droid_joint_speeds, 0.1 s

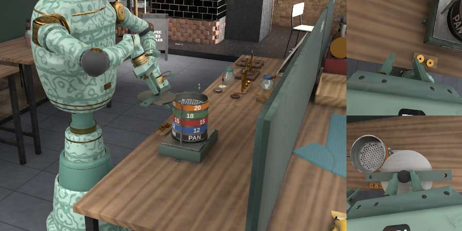R joints 83 28 -91 127 85 -110 -56, 411 -55 318, 49 9 -87, 18 -98 0, 31. L joints 13 70 -64 126 23 -65 -85, 315 312 103, 49 0 -87, -1 -100 -1, 49. Torso joints 430. Base. Camera 1080 -1500 888, -35 85 -39, 92 39 2

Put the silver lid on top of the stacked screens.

[0.23, -0.67, 0.09, -0.65, 0.30, -0.06, 0.03, 0.81, 0.00, 0.00, 0.00, 0.00, 0.00, 0.00, 0.00, 0.56, 0.000, 0.000, 0.000, 0.00]
